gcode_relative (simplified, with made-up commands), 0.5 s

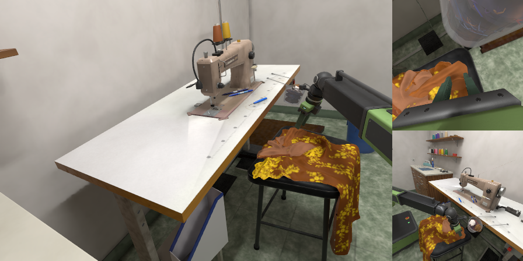R 501 -731 580, 32 -12 -94, -34 -94 0, 35. Camera 318 400 1175, 52 -71 -47, -84 -53 -14

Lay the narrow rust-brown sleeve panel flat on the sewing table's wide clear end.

G91 G1 X10.2 Y-1.6 Z-4.5 A1.1 B2.8 C0.0 S35.1
